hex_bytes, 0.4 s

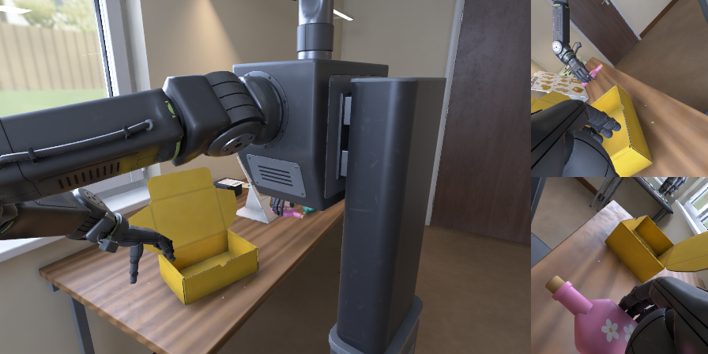R 72 463 1078, 0 100 1, -67 1 -74, 53, tips 12 8 104, 18 74 105, 4 74 105, -10 74 102, -23 71 92. L -252 382 586, 7 99 8, -65 11 -75, 80, tips 12 7 104, 18 -85 105, 3 -86 105, -11 -86 102, -23 -82 89. Base. Camera 552, 0 29 96, 100 1 0

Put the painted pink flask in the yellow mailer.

928C197298038049188668007E380D7FB7FF7F97FE7F97FE8008008008007E680080080080080080080001A800800800800800800800800800800800800800800800800800800
